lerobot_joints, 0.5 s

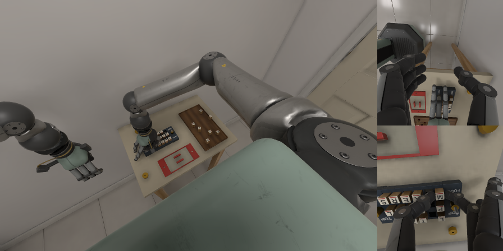R joints 81 17 -105 92 -70 -8 75, 481 -34 841, -1 5 -100, 0 100 5, 15, tips 0 -17 145, 23 89 140, 0 15 146, -23 78 145. L joints 103 40 -115 114 -71 2 -18, 471 200 948, 0 0 -100, 100 0 0, 52, tips 0 35 145, 23 -34 147, 0 -34 147, -23 -34 147. Torso joints 785. Base. Head -31 56. Camera 117 -36 1500, 48 -29 -83, -52 -85 0
{"right_j1.pos": 80.8, "right_j2.pos": 17.0, "right_j3.pos": -104.5, "right_j4.pos": 92.5, "right_j5.pos": -70.5, "right_j6.pos": -8.4, "right_j7.pos": 74.5, "right_grip.pos": 12, "right_thumb_x.pos": 0.0, "right_thumb_y.pos": -17.4, "right_thumb_z.pos": 144.7, "right_index_x.pos": 23.0, "right_index_y.pos": 88.9, "right_index_z.pos": 140.1, "right_middle_x.pos": 0.0, "right_middle_y.pos": 14.9, "right_middle_z.pos": 146.1, "right_ring_x.pos": -23.0, "right_ring_y.pos": 78.5, "right_ring_z.pos": 144.7, "left_j1.pos": 103.0, "left_j2.pos": 40.5, "left_j3.pos": -115.0, "left_j4.pos": 114.1, "left_j5.pos": -71.1, "left_j6.pos": 2.5, "left_j7.pos": -18.4, "left_grip.pos": 41, "left_thumb_x.pos": 0.0, "left_thumb_y.pos": 35.4, "left_thumb_z.pos": 145.0, "left_index_x.pos": 23.0, "left_index_y.pos": -34.1, "left_index_z.pos": 146.5, "left_middle_x.pos": 0.0, "left_middle_y.pos": -34.1, "left_middle_z.pos": 146.5, "left_ring_x.pos": -23.0, "left_ring_y.pos": -34.1, "left_ring_z.pos": 146.5, "t1.pos": 785.0, "forward.pos": 0.0, "left.pos": 0.0, "turn_left.pos": 0.0, "pan.pos": -31.4, "tilt.pos": 55.7}

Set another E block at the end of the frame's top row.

{"right_j1.pos": 81.0, "right_j2.pos": 17.0, "right_j3.pos": -104.5, "right_j4.pos": 92.5, "right_j5.pos": -70.6, "right_j6.pos": -8.3, "right_j7.pos": 74.5, "right_grip.pos": 16, "right_thumb_x.pos": 0.0, "right_thumb_y.pos": -19.9, "right_thumb_z.pos": 144.7, "right_index_x.pos": 23.0, "right_index_y.pos": 94.9, "right_index_z.pos": 136.1, "right_middle_x.pos": 0.0, "right_middle_y.pos": 18.1, "right_middle_z.pos": 146.1, "right_ring_x.pos": -23.0, "right_ring_y.pos": 94.5, "right_ring_z.pos": 135.7, "left_j1.pos": 103.0, "left_j2.pos": 40.5, "left_j3.pos": -115.0, "left_j4.pos": 114.1, "left_j5.pos": -71.1, "left_j6.pos": 2.5, "left_j7.pos": -18.4, "left_grip.pos": 41, "left_thumb_x.pos": 0.0, "left_thumb_y.pos": 34.7, "left_thumb_z.pos": 145.2, "left_index_x.pos": 23.0, "left_index_y.pos": -34.2, "left_index_z.pos": 146.5, "left_middle_x.pos": 0.0, "left_middle_y.pos": -34.2, "left_middle_z.pos": 146.5, "left_ring_x.pos": -23.0, "left_ring_y.pos": -34.2, "left_ring_z.pos": 146.5, "t1.pos": 785.0, "forward.pos": 0.0, "left.pos": 0.1, "turn_left.pos": 0.0, "pan.pos": -31.3, "tilt.pos": 55.7}
